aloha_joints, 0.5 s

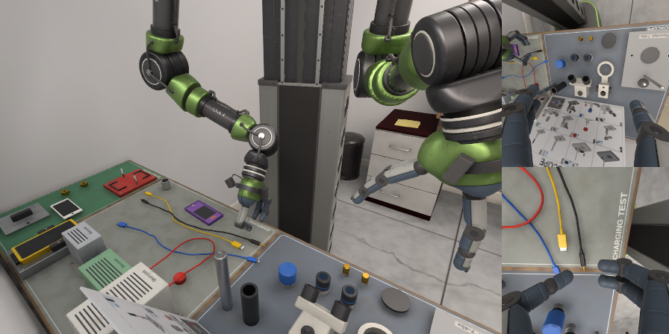R joints -86 -25 92 -42 -74 -73, 163 -49 61, 0 1 -100, -99 12 0, 31, tips 0 -24 130, 12 24 131, -12 24 131. L joints 15 -19 131 -18 -97 -127, 329 280 299, -5 -30 -95, 31 90 -30, 126, tips 0 75 145, 12 -74 147, -12 -74 147. Torso joints 824. Base. Camera 700 222 569, -78 -40 -48, -43 90 -5
[0.256, -0.330, 2.289, -0.307, -1.691, -2.208, 1.00, 0.000, 0.075, 0.145, 0.012, -0.074, 0.147, -0.012, -0.074, 0.147, -1.500, -0.432, 1.613, -0.729, -1.300, -1.276, 0.25, 0.000, -0.024, 0.130, 0.012, 0.024, 0.131, -0.012, 0.024, 0.131, 0.824, 0.000, 0.000, 0.000]

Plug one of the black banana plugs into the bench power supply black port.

[0.256, -0.330, 2.289, -0.307, -1.691, -2.208, 1.00, 0.000, 0.075, 0.145, 0.012, -0.074, 0.147, -0.012, -0.074, 0.147, -1.459, -0.367, 1.410, -0.773, -1.169, -1.221, 0.17, 0.000, -0.020, 0.129, 0.012, 0.020, 0.130, -0.012, 0.020, 0.131, 0.824, 0.000, 0.000, 0.000]
